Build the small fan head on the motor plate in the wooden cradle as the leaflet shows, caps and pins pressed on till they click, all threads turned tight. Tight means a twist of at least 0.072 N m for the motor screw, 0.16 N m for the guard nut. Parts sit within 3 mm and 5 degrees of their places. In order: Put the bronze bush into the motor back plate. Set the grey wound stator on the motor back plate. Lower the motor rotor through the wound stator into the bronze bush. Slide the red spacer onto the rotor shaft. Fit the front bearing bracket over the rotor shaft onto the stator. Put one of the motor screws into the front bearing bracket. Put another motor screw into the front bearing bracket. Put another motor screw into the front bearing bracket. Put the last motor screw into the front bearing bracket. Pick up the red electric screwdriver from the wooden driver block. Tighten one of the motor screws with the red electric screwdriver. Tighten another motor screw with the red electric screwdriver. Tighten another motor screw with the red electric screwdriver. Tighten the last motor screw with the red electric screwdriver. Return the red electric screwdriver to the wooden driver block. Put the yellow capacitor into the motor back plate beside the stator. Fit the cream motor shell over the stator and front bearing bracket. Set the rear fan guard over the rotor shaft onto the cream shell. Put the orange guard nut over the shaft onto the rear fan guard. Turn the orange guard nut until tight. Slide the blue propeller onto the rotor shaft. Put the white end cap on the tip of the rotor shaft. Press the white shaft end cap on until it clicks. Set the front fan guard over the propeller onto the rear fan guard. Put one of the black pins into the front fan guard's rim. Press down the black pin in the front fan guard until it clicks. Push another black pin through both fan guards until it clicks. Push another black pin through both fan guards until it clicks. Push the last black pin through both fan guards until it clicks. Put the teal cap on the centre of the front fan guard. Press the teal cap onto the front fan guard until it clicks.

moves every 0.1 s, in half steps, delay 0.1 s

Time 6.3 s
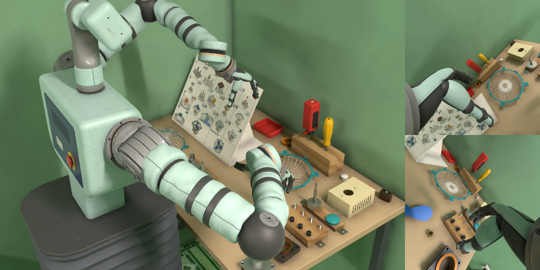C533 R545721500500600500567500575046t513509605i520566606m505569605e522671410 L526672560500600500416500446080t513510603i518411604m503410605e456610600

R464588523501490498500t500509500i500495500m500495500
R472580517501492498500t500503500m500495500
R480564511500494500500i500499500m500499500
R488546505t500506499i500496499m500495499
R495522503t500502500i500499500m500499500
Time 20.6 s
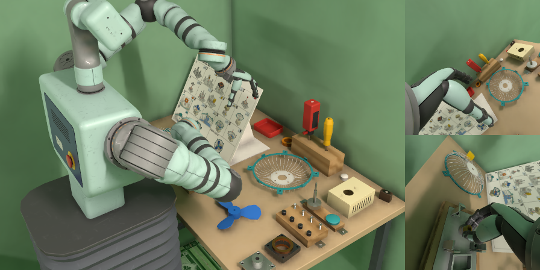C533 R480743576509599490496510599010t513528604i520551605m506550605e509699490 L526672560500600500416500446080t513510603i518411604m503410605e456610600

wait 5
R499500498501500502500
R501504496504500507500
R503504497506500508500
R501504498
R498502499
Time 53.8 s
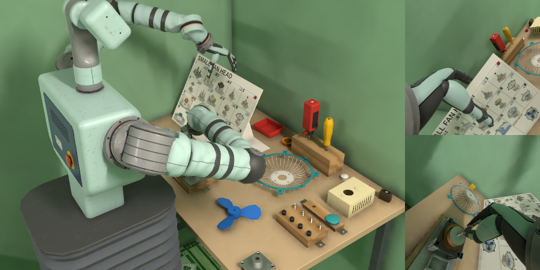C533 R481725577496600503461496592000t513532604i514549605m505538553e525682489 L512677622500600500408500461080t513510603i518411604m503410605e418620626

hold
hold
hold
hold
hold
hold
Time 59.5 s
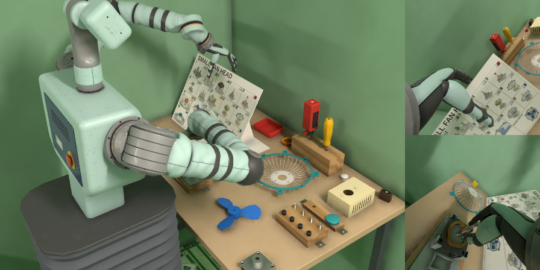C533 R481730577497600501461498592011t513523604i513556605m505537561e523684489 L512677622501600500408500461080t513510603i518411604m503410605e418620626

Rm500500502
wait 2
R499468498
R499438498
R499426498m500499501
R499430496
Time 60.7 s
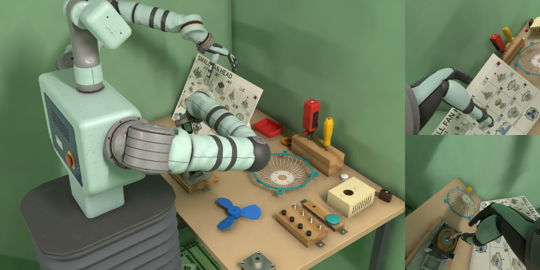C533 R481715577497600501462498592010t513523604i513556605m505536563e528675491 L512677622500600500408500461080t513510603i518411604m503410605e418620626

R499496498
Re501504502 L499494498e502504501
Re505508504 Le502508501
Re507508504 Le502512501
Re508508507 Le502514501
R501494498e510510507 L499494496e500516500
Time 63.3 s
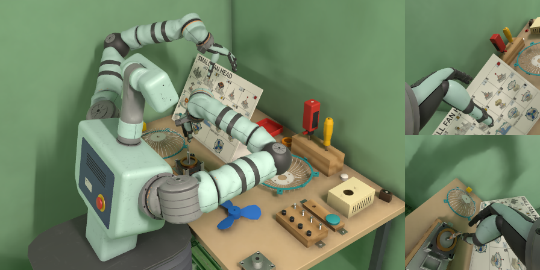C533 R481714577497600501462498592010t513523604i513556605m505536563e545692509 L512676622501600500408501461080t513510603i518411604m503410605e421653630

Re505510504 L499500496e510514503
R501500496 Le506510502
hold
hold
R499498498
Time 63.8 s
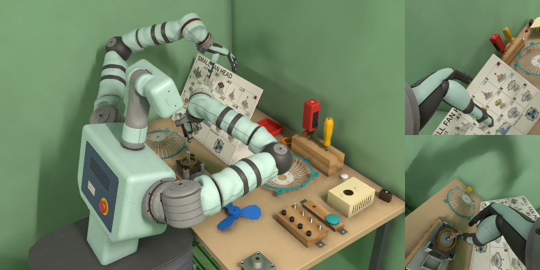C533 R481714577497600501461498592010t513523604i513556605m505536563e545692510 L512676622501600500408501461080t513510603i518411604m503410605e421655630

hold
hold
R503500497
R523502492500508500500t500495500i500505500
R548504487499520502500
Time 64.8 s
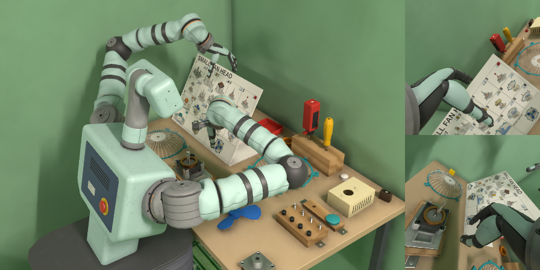C533 R504717572495600503493497600017t513518604i513561605m505536563e554693493 L512676621501600500408501461080t513510603i518411604m503410605e421655630

R618512474500550500500e515512436
R619514477500550500500
R620514475500550500500
R620514475501550502500
R618512476502548501500
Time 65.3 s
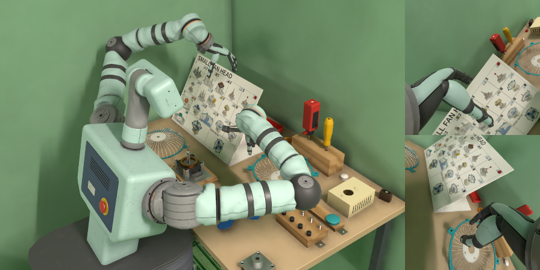C533 R541722565495600506543497590018t513518604i513561605m505536563e558695472 L512676621501600500408501461080t513510603i518411604m503410605e421655630

R618512476500548500500
R620514475500550500500
R620514475500550500500
R619512477502550501500
R618512476502550501500
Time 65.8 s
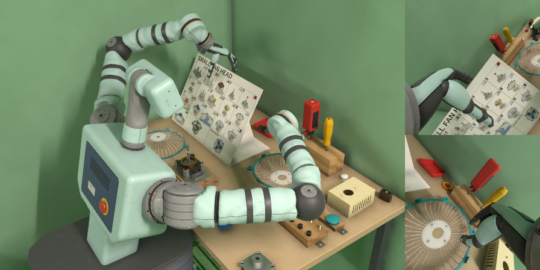C533 R574726559496600508579498561018t513518604i513561605m505536563e558696466 L512676621501600500408501461080t513510603i518411604m503410605e421655630

R618514476500550500500
R619514477500548500500
R619512477500548500500
R617512478501550498500
R613512479501550498500
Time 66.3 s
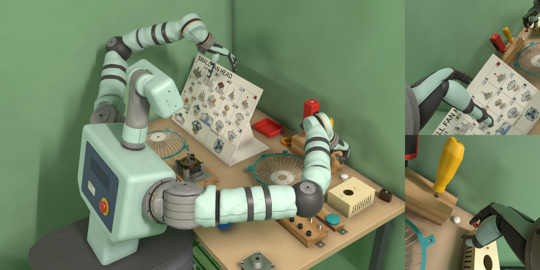C533 R604730553497600509597500524018t513518604i513561605m505536563e558696472 L512677621501600500408500461080t513510603i518411604m503410605e421655630

R592516483501544498500
R569522487501536498500
R545538490501522498500
R525552493
R511550497
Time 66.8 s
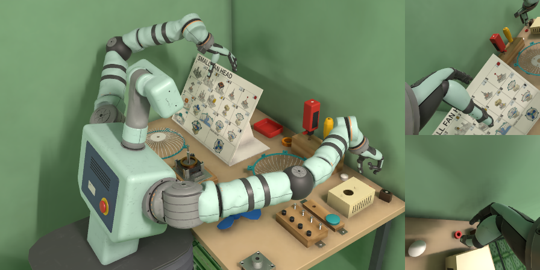C533 R628739548500599510599502487018t513518604i513561605m505536563e554699490 L512677621501600500408500461080t513510603i518411604m503410605e421655630

R501538498
R496518499
hold
R494498498501500498500
hold
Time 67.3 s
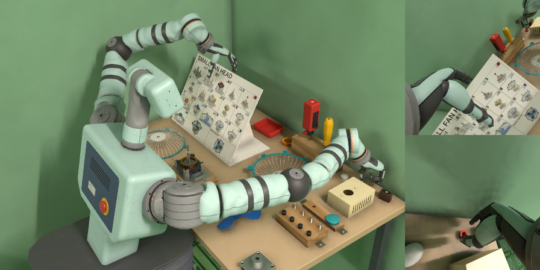C533 R630746548501599510599500487018t513518604i513561605m505536563e554702491 L512676621501600500408500461080t513510603i518411604m503410605e421655630

hold
hold
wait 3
R493496496
hold
hold
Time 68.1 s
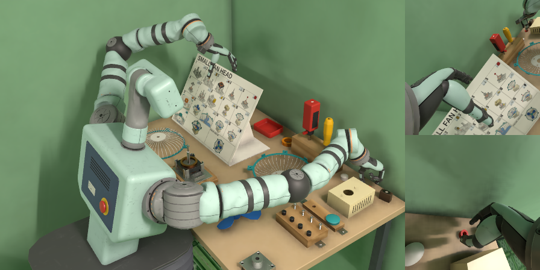C533 R629746548501599510599500487018t513518604i513561605m505536563e554702491 L512677621500600500408500461080t513510603i518411604m503410605e421655630

hold
R493508496
R492520493
R494520492
R495514494
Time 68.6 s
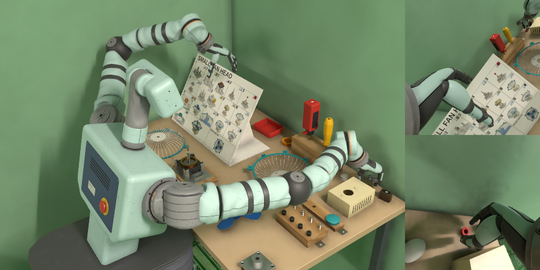C533 R629749548501599510599500487018t513518604i513561605m505536563e554703489 L512677621501600500408500461080t513510603i518411604m503410605e421655630

hold
R494498498
Rt500503500i500497500
Rt500505500i500495500
Rt500505500i500495500
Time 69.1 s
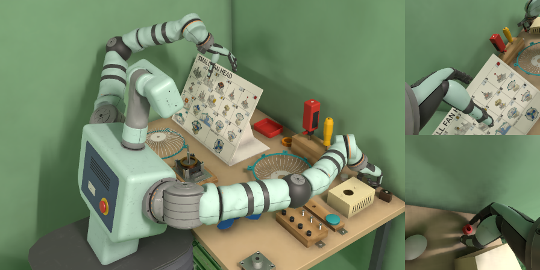C533 R628751548501599510599500487016t513519604i513560606m505536563e554704489 L512677621501600500408500461080t513510603i518411604m503410605e421655630

Rt500505500i500494500
Rt500504500i500494500
Rt500504500
Rt500500499i500498500
Rt500504499i501495498m500500499
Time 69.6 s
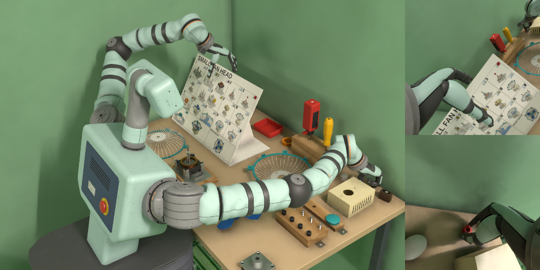C533 R628751548501599510599500487008t513525605i513553606m505536563e554704489 L512677621500600500408500461080t513510603i518411604m503410605e421655630

Rt501508498i502490497m500500497
Rt501511497i502489496
Rt501511497m500500497
Rt501512497m500500497
hold
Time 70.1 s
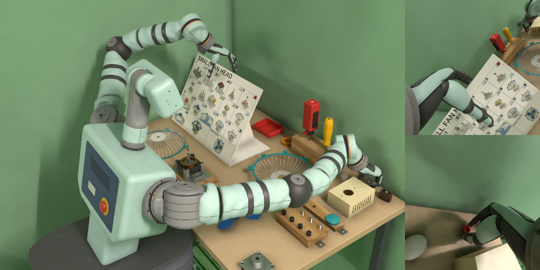C533 R628751548501599510599500487006t513525604i514551605m506536559e554704489 L512677621500600500408500461080t513510603i518411604m503410605e421655630

Rm500500497
hold
hold
R497472497m500500498
R497446497
R494426498
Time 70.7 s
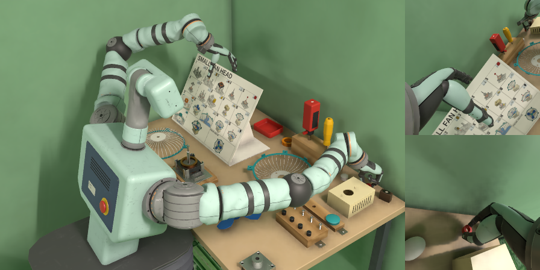C533 R628746548501599510599500488006t513526604i513552605m506536555e555702488 L512677621500600500408500461080t513510603i518411604m503410605e421655630

R488420499m500501498
R474434503502494501500e506472485
R457458506500484500500e510484467
R426472511500474500500
R399480516499466502500
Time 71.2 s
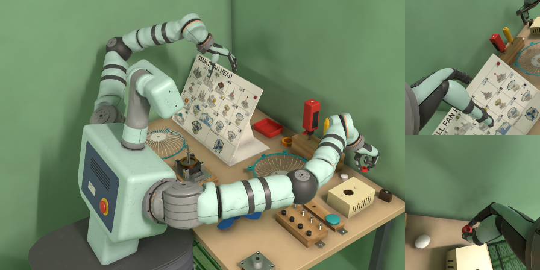C533 R619731550501599511600499499006t513526604i513552605m506537553e557696479 L512677621500600500408500461080t513510603i518411604m503410605e421655630

R384480518499462502500
R379480521499460502500
R377482522499458502500
R376484524499456504500
R376482524499458504500
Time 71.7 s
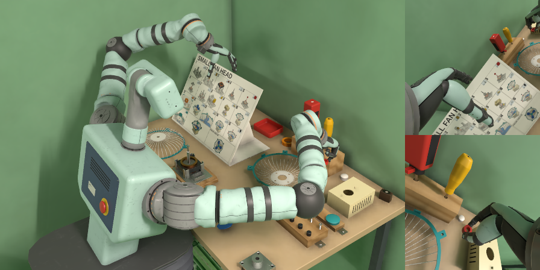C533 R589727555498599510595498532006t513526604i513552605m506537553e558696469 L512677621500600500408500461080t513510603i518411604m503410605e421655630

R377480522499458502500
R376480524499458502500t502511497i501490497
R376480524499458504500
R376482524499458504500
R376482524499458502500
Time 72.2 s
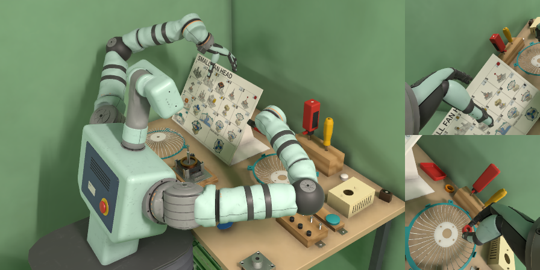C533 R553722562494600507573499569006t513526604i513552605m506537553e558694472 L512677621500600500408500461080t513510603i518411604m503410605e421655630

R374480523499458502500
R374480523501458502500
R376482524501456502500
R376482524499456502500
R375480521499458502500
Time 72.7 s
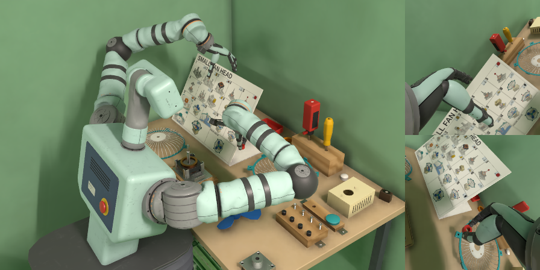C533 R519717569492600505540499592006t513526604i513552605m506537553e556691486 L512677621500600500408500461080t513510603i518411604m503410605e421655630

R375480521499458502500
R379482523499458502500
R385486522499460502500
R397490518501464502500
R413496514501470502500e467518557
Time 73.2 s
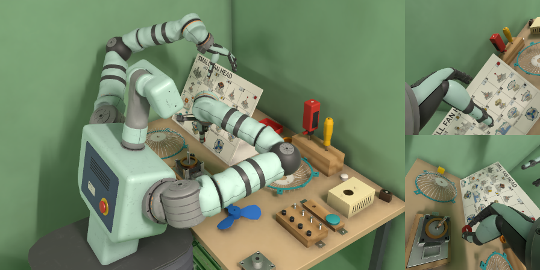C533 R491714575491600500507500600006t513526604i513552605m506537553e549688502 L512677622500600500408500461080t513510603i518411604m503410605e421655630

R441508510501480502500
R470518504
R488512499
R497502497500498500500
hold
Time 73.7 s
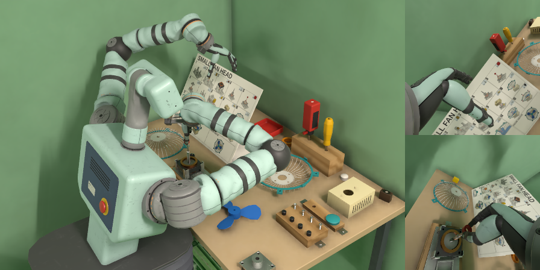C533 R480717577490600500495500600006t513526604i513552605m506537553e544691511 L512677622500600500408500461080t513510603i518411604m503410605e421655630

hold
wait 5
R501498496
R503498497
hold
hold
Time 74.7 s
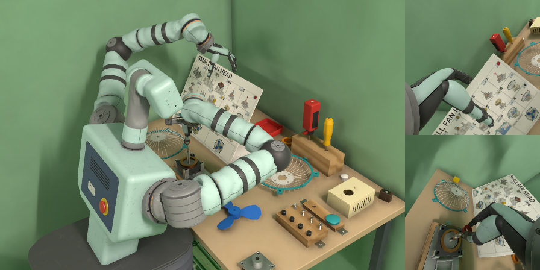C533 R480717577490600499495500600006t513526604i513552605m506537553e544691511 L512677622501600500408500461080t513510603i518411604m503410605e421655630

hold
R501500496
R501504496
R501502496499500502500
hold
hold
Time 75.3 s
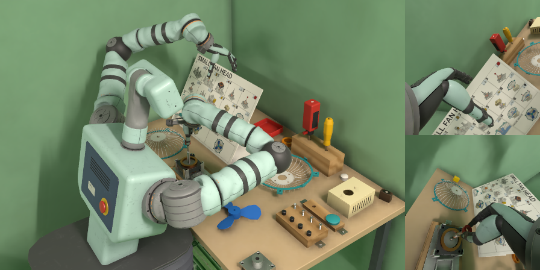C533 R481718577489599499495500600006t513526604i513552605m506537553e545692511 L512677622501600500408500461080t513510603i518411604m503410605e421655630

R499498498
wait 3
R499496498501500498500
R496496499
hold
R499498498
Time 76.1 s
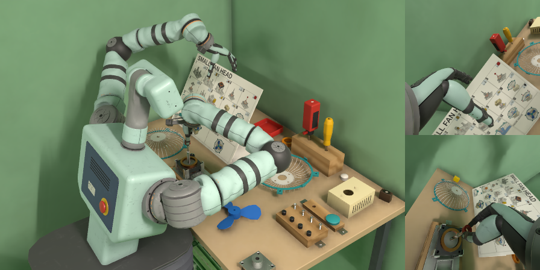C533 R480718577490600499495500600006t513526604i513552605m506537553e544692511 L512677622501600500408500461080t513510603i518411604m503410605e421655630

hold
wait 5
R499500496
R501502496
R501502498
R499502498
